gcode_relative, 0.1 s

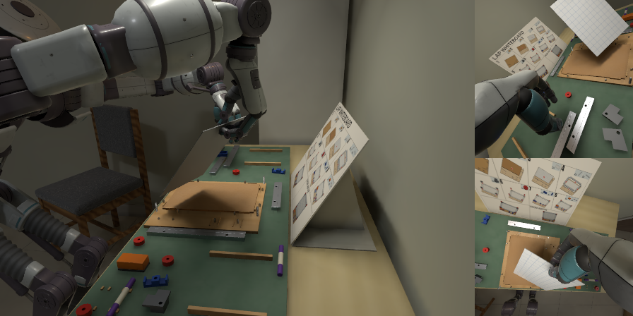R 779 -130 1053, -65 29 -71, 64 -29 -71, 0, tips 21 51 153, 29 67 154, 6 67 154. L 703 261 908, 0 0 -100, -77 64 0, 40, tips 21 -28 153, 30 -88 154, 5 -88 154. Base. Camera 933 -871 1242, -16 93 -34, 99 16 -4

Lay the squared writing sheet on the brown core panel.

T1 G91 G1 X-3.4 Y25.0 Z-1.7 A0.0 B0.0 C5.6 S0.0
T2 G91 G1 X0.0 Y0.0 Z0.0 A0.0 B0.0 C0.0 S40.6
